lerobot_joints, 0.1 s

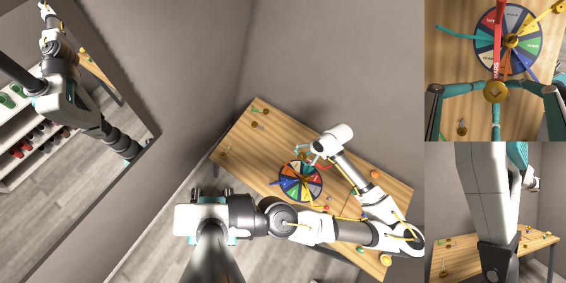R joints 106 104 -110 134 84 -89 -90, 319 -494 985, 0 1 -100, -50 87 1, 39, tips 0 -25 198, 22 13 199, -22 14 199. Torso joints 428. Base. Camera 36 -12 1927, 36 1 -93, 1 -100 -1
{"j1.pos": 105.6, "j2.pos": 104.5, "j3.pos": -109.7, "j4.pos": 133.9, "j5.pos": 83.8, "j6.pos": -88.8, "j7.pos": -90.0, "grip.pos": 22, "thumb_x.pos": 0.0, "thumb_y.pos": -25.4, "thumb_z.pos": 197.9, "index_x.pos": 21.8, "index_y.pos": 13.2, "index_z.pos": 198.9, "middle_x.pos": -22.2, "middle_y.pos": 14.3, "middle_z.pos": 199.2, "t1.pos": 428.0, "forward.pos": 0.0, "left.pos": 0.0, "turn_left.pos": 0.0}

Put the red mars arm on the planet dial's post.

{"j1.pos": 104.2, "j2.pos": 110.9, "j3.pos": -105.3, "j4.pos": 134.4, "j5.pos": 84.4, "j6.pos": -91.7, "j7.pos": -117.0, "grip.pos": 14, "thumb_x.pos": 0.0, "thumb_y.pos": 1.8, "thumb_z.pos": 188.9, "index_x.pos": -14.4, "index_y.pos": -8.1, "index_z.pos": 182.2, "middle_x.pos": 13.8, "middle_y.pos": -10.7, "middle_z.pos": 181.2, "t1.pos": 425.3, "forward.pos": -0.1, "left.pos": 0.0, "turn_left.pos": 0.0}
